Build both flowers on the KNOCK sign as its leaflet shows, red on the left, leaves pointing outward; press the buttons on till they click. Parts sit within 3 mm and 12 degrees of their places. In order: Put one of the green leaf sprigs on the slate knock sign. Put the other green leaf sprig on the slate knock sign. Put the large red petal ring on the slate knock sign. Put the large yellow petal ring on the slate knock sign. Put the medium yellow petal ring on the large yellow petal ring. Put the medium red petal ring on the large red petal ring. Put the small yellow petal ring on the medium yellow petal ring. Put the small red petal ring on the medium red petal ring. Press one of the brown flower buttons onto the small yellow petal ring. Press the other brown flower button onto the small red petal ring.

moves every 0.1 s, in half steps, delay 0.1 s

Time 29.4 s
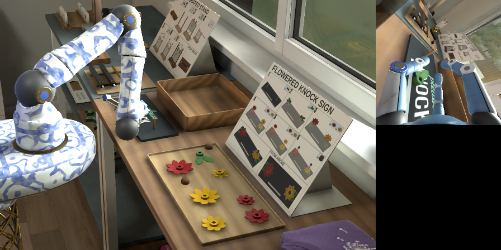C528 R456721715499507600589454504031t500471647i512507645m476514647e455642684

R501496487
hold
hold
R500494500496496500500i512507501e494480492
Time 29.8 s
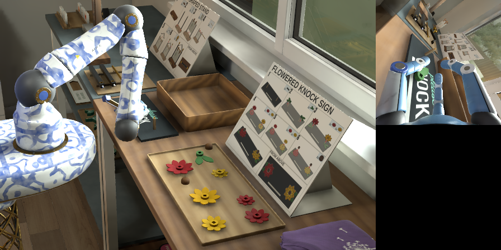C528 R456720713499507600589454504031t500472647i512507645m476514647e457641680

R500488500488492499500t500496500i516509501m496502499e485458482
R502484499481486498500m496502500e472440477
R502484499475482498500t500497500e459434481
R502484499472478497500
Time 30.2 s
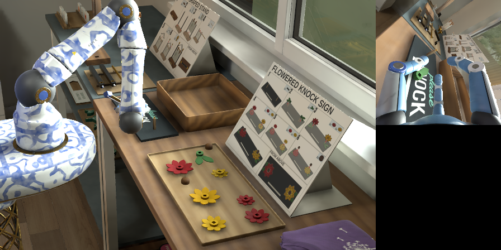C528 R456718713491516598587454515046t500468647i526515646m473516647e454633678

R503484501471478494500
R503488501470476492500
R501490502470476492500
R501492502470476492500
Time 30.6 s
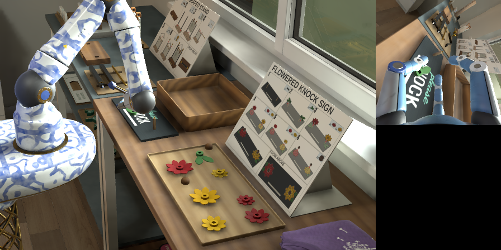C528 R456716712477537590581456539048t500468647i528516646m472516647e443621676

R501492502471476489500
R501494502470476487500
R502494504472476486500
R502498504472476486500
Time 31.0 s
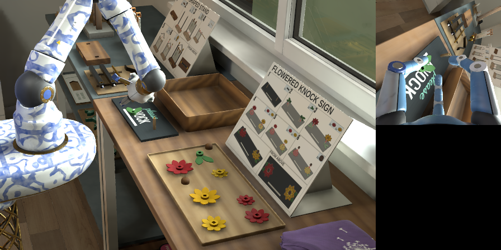C528 R456715712466557575569461561048t500468647i528516646m472516647e433614675

R501500502474476486500e462488513
R499502503475478483500
R498502505474478481500
R499504503474476481500
